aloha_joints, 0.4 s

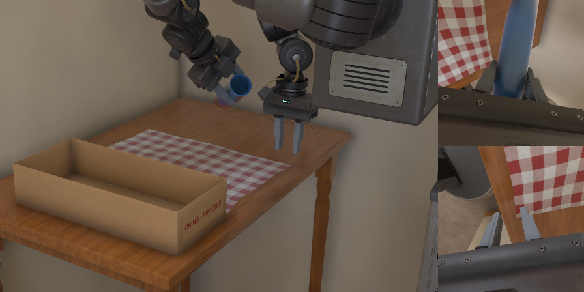R joints 99 6 -137 138 -48 -26 -58, 300 -156 63, 0 1 -100, 100 -5 0, 32. L joints 102 0 -126 97 -9 17 -6, 423 -140 172, -25 -63 -73, -27 -68 68, 44. Torso joints 731. Base. Camera -249 1207 628, 43 -82 -36, -88 -48 3
[1.783, -0.005, -2.208, 1.695, -0.165, 0.289, -0.103, 0.40, 1.728, 0.098, -2.398, 2.415, -0.845, -0.450, -1.015, 0.29, 0.731, 0.000, 0.000, 0.000]

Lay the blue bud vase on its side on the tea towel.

[1.683, 0.149, -2.210, 1.864, -0.262, 0.041, -0.944, 0.29, 1.724, 0.097, -2.398, 2.412, -0.846, -0.452, -1.015, 0.29, 0.732, 0.000, 0.000, 0.000]
